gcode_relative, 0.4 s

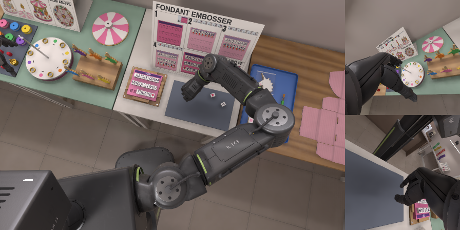R 377 -343 80, 13 11 -99, -62 78 0, 13, tips 13 22 104, 13 57 106, 5 38 61, -9 34 55, -18 32 50. L 510 204 350, 0 0 -100, -100 0 0, 81, tips 13 10 103, 18 -89 104, 3 -90 105, -11 -90 102, -24 -88 86. Base. Camera 140 -239 909, 20 -2 -98, -17 -99 -1

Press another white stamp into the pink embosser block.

T1 G91 G1 X-29.2 Y-91.7 Z-11.2 A2.2 B-3.2 C-11.4 S12.3
T1 M100 (middle) 0.0 -1.1 0.7
T2 G91 G1 X0.0 Y-0.5 Z0.1
